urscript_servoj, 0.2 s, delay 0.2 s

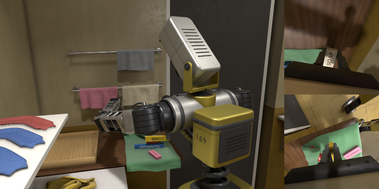R joints 80 29 -89 111 80 -89 13, 378 -67 74, 0 1 -100, -93 37 0, 11. L joints 72 18 -66 52 70 -76 -84, 628 125 57, 21 -20 -96, 89 -38 27, 35. Torso joints 412. Base. Camera -528 501 571, 89 -41 -23, -42 -91 -3
servoj([1.3989, 0.5106, -1.5572, 1.9328, 1.4050, -1.5528, 0.2345]) # right
rq_move(229) # right
servoj([1.2502, 0.3116, -1.1601, 0.9119, 1.2142, -1.3308, -1.4684]) # left
rq_move(174) # left
set_torso([0.412])
set_base([0.000, 0.000, 0.0000])

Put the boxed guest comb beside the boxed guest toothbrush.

rq_move(239) # right
servoj([1.2483, 0.3072, -1.1604, 0.9023, 1.2117, -1.3249, -1.4723]) # left
rq_move(187) # left
